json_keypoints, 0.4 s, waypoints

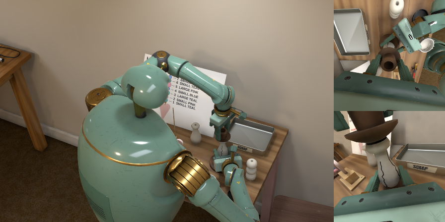R 473 -8 792, 51 81 -29, 84 -54 0, 49. L 466 -15 909, 0 0 -100, -99 -12 0, 48. Base. Camera -534 -963 2290, 45 59 -67, 75 -65 -7
{"right": {"points": [411.5, -105.2, 826.5, 444.0, 10.4, 792.4, 502.4, -26.8, 792.1]}, "left": {"points": [465.8, -15.3, 1028.7, 432.6, -19.1, 908.5, 499.8, -10.8, 908.8]}, "base": [0.0, 0.0, 0.000]}

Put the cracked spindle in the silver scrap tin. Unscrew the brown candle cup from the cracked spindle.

{"right": {"points": [411.5, -105.7, 824.7, 448.1, 7.2, 790.0, 498.3, -24.8, 789.8]}, "left": {"points": [465.9, -15.9, 1028.1, 442.1, 7.9, 908.0, 490.3, -39.7, 908.1]}, "base": [0.3, -0.2, -0.001]}
